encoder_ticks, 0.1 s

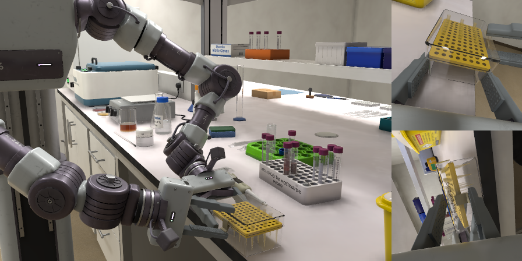R joints 65 -9 -122 51 19 10 -11, 550 307 945, 20 94 -28, 2 -29 -96, 37. L joints 21 61 -88 109 61 -30 -130, 504 345 918, 95 4 -31, 4 -100 0, 82. Torso joints 827. Camera 1118 -27 1269, -88 42 -23, 43 90 -1
2789,1946,659,2627,2268,2167,1923,37,2290,2741,1051,3286,2739,1705,566,82,827

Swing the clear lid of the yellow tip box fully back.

2846,1950,665,2693,2166,2110,1921,30,2290,2741,1051,3285,2738,1706,567,78,827
